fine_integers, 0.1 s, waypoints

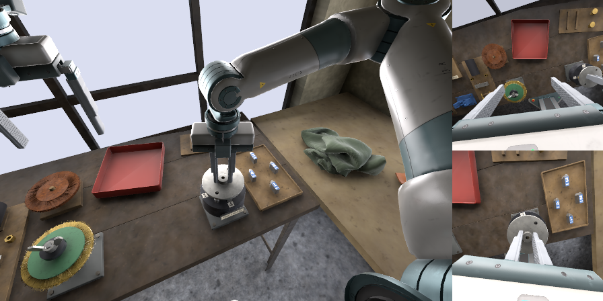R 448 -112 952, 0 0 -100, -27 -96 0, 26. L 519 199 1123, 0 0 -100, 0 -100 0, 128. Base. Camera 133 -23 1388, 67 -20 -72, -29 -96 0
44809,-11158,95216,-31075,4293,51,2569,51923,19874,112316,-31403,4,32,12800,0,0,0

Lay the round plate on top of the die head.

44876,-11202,94874,-31047,4494,32,0,51933,19884,112307,-31401,2,16,12800,10,1,2
